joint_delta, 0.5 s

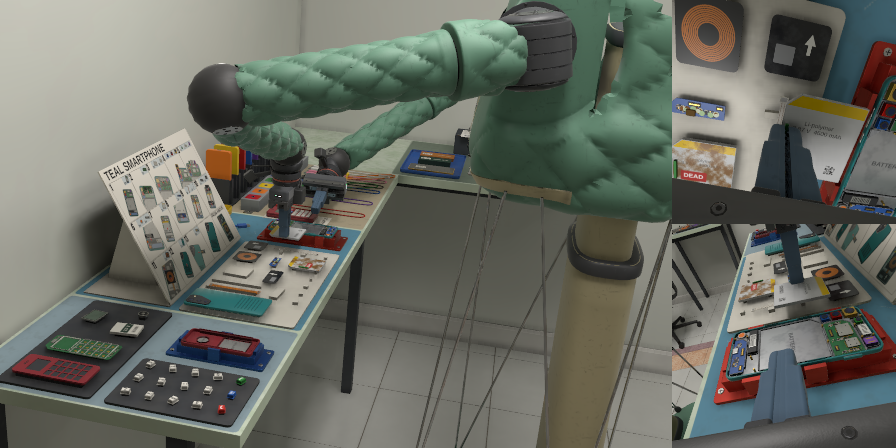R joints 40 66 -78 110 146 -39 75, 561 -210 65, -1 94 -34, 100 1 -1, 0. L joints 80 25 -112 112 70 -68 91, 590 -29 59, 0 -3 -100, -2 -100 3, 2. Torso joints 830. Base. Camera 93 1714 723, 20 -92 -33, -97 -23 7

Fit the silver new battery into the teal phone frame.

R501500499501498502502500 L482420517474499485560498 B500500500
